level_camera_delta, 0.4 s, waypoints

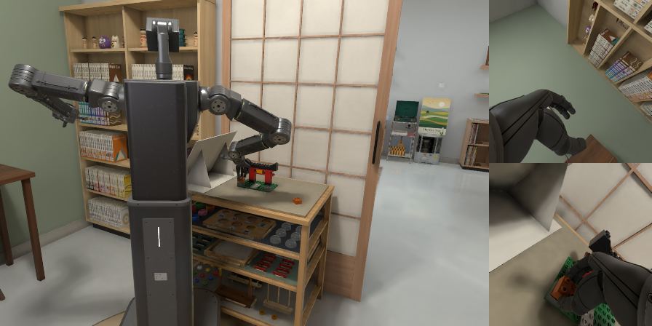R -5 519 1645, 0 100 1, 44 -1 90, 26, tips 12 20 104, 19 58 105, 5 58 105, -9 35 47, -18 35 43. L -930 232 1625, -48 71 52, 48 71 -52, 41, tips 13 -12 104, 20 -66 105, 5 -66 105, -8 -33 55, -18 -33 50. Base. Camera 578, 1 25 97, 100 -3 0

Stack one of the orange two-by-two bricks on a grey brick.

R500509499500501500486t503523493i499489497m500489496r501499500l501499501 L500500500500500500501t500500500l501500500 B500500500
